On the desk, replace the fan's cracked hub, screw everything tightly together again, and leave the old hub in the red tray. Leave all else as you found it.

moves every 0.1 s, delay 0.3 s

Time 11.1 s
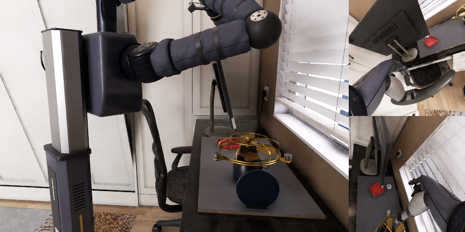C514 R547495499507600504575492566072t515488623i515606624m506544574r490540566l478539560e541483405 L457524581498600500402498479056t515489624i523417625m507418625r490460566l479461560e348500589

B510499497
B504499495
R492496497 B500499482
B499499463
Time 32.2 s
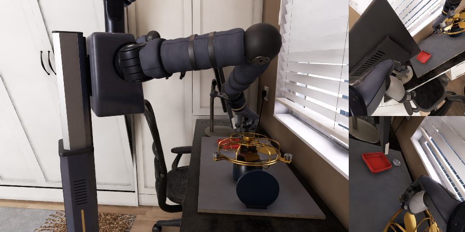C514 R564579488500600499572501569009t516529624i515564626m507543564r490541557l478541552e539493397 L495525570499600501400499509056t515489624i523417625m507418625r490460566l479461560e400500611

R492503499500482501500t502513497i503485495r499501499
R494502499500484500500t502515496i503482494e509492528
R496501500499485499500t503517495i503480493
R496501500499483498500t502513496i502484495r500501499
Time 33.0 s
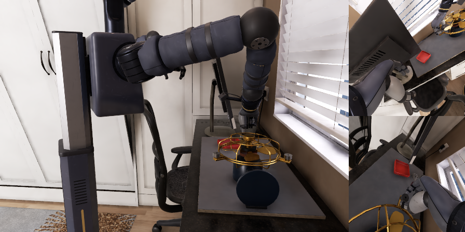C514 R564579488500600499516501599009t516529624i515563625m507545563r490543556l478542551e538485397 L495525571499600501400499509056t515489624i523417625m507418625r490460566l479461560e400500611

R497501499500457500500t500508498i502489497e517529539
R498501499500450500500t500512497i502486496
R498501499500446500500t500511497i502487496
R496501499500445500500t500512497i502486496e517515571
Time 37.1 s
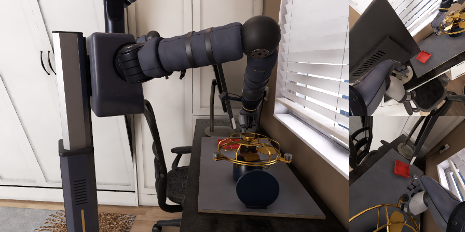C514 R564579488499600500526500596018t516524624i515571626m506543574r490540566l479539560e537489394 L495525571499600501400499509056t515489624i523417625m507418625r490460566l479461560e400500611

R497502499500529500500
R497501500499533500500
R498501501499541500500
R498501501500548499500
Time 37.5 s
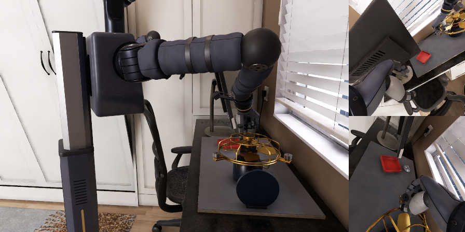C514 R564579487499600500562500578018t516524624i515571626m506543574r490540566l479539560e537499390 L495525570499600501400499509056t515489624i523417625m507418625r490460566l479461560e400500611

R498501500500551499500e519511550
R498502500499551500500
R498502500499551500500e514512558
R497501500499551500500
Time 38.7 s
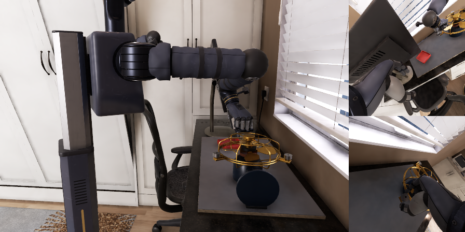C514 R564579488499600500540500408018t516524624i515571626m506543574r490540566l479539560e546506432 L495525570499600501400499509056t515489624i523417625m507418625r490460566l479461560e400500611

hold
hold
R498501500500499500500t500505500i500494499
hold
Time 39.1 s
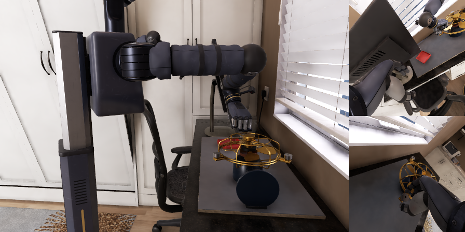C514 R564579488500600500525500403018t516524624i515571626m506543574r490540566l479539560e546502436 L495525570499600501400499509056t515489624i523417625m507418625r490460566l479461560e400500611

R498501499500499500500i500494500
Rt499504500i499501500
R498501499500499500500t500504499i501496499
R498501500500497500500t501511497i502489497m500500497r500500497l500500498
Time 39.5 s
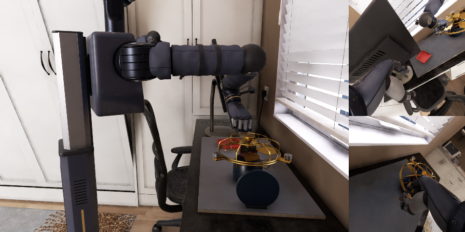C514 R564579488500600500527500404012t516528624i515566625m506543574r490540566l479539560e546502436 L495525570499600501400499509056t515489624i523417625m507418625r490460566l479461560e400500611

R498501499500488500500t501515495i502484495
R498500499500477500500t501515495m500500497r500500497l501500497e499496505
R498500499500463500500t500516495i502484495m500500497r500500497 Le521502504
R498500499500451500500t499510498i501491498m500500497r500500497l501501497
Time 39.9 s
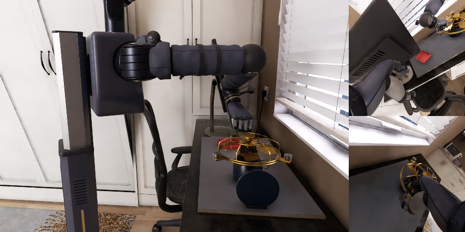C514 R564579488500600500535500406009t516530624i516565625m506543572r490540564l479539558e546502435 L495525571499600501400499509056t515489624i523417625m507418625r490460566l479461560e400500611

R498500499500446500500t499512497i502489497m500500497r500500497
R498501499500446500500t499514496i502487496m500500497r500500497l500500498
R498501499500446499500t500516495i503485495m500500497l500500498e496493469
R498501499500446499500t500518494i503483494m500500497r500501497l500500498
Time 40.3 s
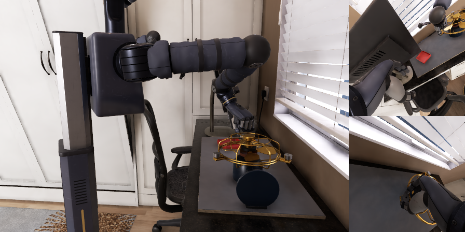C514 R564579488499600500586501449009t516530624i515564625m506543568r490540561l479540555e546495426 L495525571499600501400499509056t515489624i523417625m507418625r490460566l479461560e400500611

R498501499500446500500m500500497l500501498e492507456
R498501498500446500500t500519494i502482494m500501498
R498501497500449500500r499501499l500501499
R497502497500453501500e496489494
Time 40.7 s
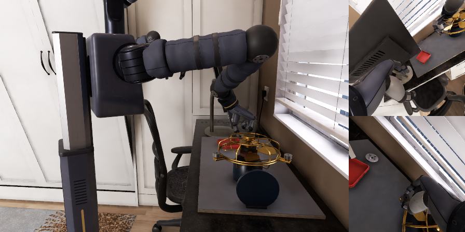C514 R564579488500600499598500518008t516531624i516564625m506543565r490541558l479540553e544492412 L495525571499600501400499509056t515489624i523417625m507418625r490460566l479461560e400501611

R496503498501462502500
R496503498501475502500t500517494m500501499r500502499l500501499
R495504498501482501500
R494504499500483500500t500514496i503484495
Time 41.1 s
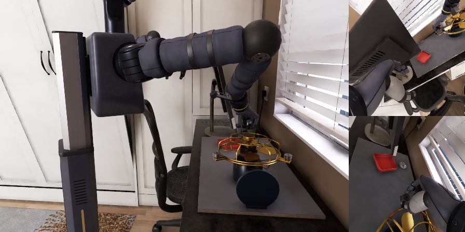C514 R564579488499600499556501583007t516532624i515564625m506544563r490542557l478541551e538490395 L495525570499600501400499509056t515489624i523417625m507418625r490460566l479461560e400500611

R496502499499484500500t500508498i502490498e509491529
R498501500499485499500t500510497i502488497e509503521
R498501500500484498500t500514495i502485495
R497501500500480499500t498517494i502484494e508548494
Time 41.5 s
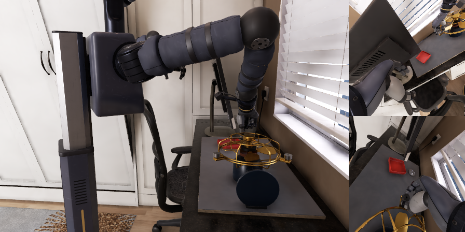C514 R564579488498600500535501594008t516531624i515564625m506545563r490543556l478542551e538485397 L495525570499600501400499509056t515489624i523417625m507418625r490460566l479461560e400500611

R498501498500474499500t498520493i502483494
R499501497500471500500t498521493
R499501499500467500500t498519494
R499501500500459501500i503482494
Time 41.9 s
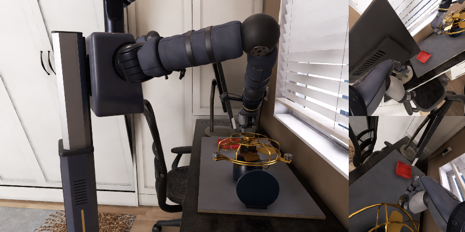C514 R564579488500600500508500600009t517530624i516562625m506545562r490543556l478542551e538489395 L495525570499600501400499509056t515489624i523417625m507418625r490460566l479461560e400500611

R499501500500451501500e519527550
R499501499500447501500
R498501500499445500500e517517569
R494501501499444501500t496518494
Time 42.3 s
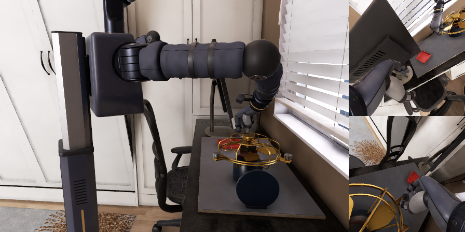C514 R564579487500600500454500589009t518531624i515564625m506545562r490543556l478542551e540503396 L495525570499600501400499509056t515489624i523417625m507418625r490460566l479461560e400500611

R492501501499443501500e509512576
R490501501500443501500e505510573
R490501501499442501500e500508569
R490501501499442501500e498506565
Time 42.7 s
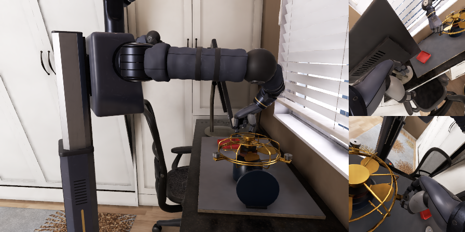C514 R565579487500600500404500528008t517531624i515564625m506545562r490543556l478542551e545507414 L495525570499600501400499509056t515489624i523417625m507418625r490460566l479461560e400500611

R490501502499445501500t499516494i504480493e496505556
R491501501499455501500e495505543
R491501501499468500500e496506535
R492501500499482500500e496507528
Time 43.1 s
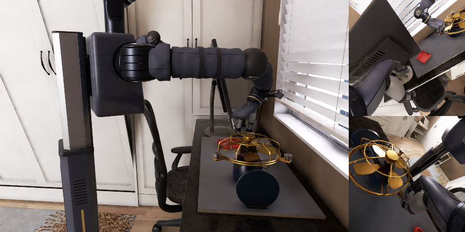C514 R565579487500600501419501441008t515532624i516564625m506545562r490543556l478542551e546505435 L495525570499600501400499509056t515489624i523417625m507418625r490460566l479461560e400500611

hold
Rt500518494i501483494
hold
Rt500513496i500488496
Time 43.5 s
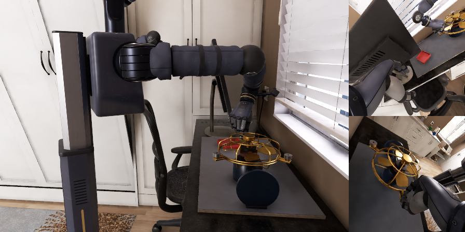C514 R565579487500600501439500421008t515530624i517563625m506545562r490543556l478542551e546503438 L495525570499600501400499509056t515489624i523417625m507418625r490460566l479461560e400500611

Rt500504499i500496499
R492500501499502500500t500499500i501501500
R491501501499511501500t500498500i501502500
R491501500499521501500t500497500i501503500
R491501499500534500500t500497500
R491501499500543500500e500516502
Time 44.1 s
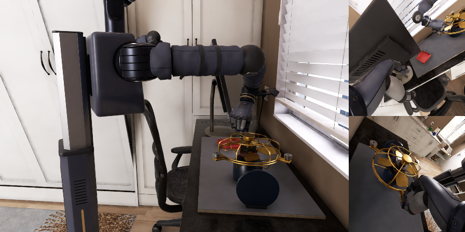C514 R565579488500600500436500423011t515529624i517565625m506545562r490543556l478542551e546503438 L495525570499600501400499509056t515489624i523417625m507418625r490460566l479461560e400500611

R491501498500547501500t500497500i499501500m500499503r500498502l500499502e500514495
R493500499500549500500i498502500m500498507r500499503l500499503e500514488
R494501498500550500500m500498507r500498506l501498506e499513481
R496501498500550500500m500499507r500499504l501499503e498508479
